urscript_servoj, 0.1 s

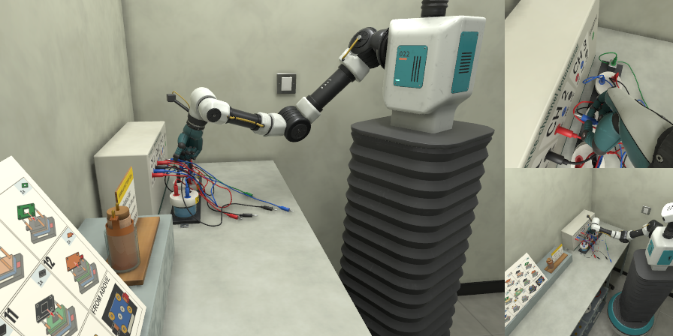R joints 30 26 77 6 -93 127, 553 -487 143, 62 16 -77, -44 -73 -51, 0, tips 17 36 107, 19 56 109, 7 46 61, -10 43 55, -23 42 50. Torso joints 452. Base. Camera 1017 562 512, -56 -76 -33, -80 59 0
servoj([0.5304, 0.4547, 1.3506, 0.1121, -1.6193, 2.2213])
rq_move(255)
set_thumb([0.017, 0.036, 0.107])
set_index([0.019, 0.056, 0.109])
set_middle([0.007, 0.046, 0.061])
set_ring([-0.010, 0.043, 0.055])
set_little([-0.023, 0.042, 0.050])
set_torso([0.452])
set_base([0.000, 0.000, 0.0000])

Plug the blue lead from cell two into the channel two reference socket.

servoj([0.5239, 0.4589, 1.3624, 0.1165, -1.6249, 2.2237])
set_thumb([0.019, 0.049, 0.099])
set_index([0.022, 0.043, 0.100])
set_middle([0.007, 0.045, 0.062])
set_ring([-0.010, 0.044, 0.056])
set_little([-0.022, 0.042, 0.051])
set_base([0.000, 0.000, -0.0001])
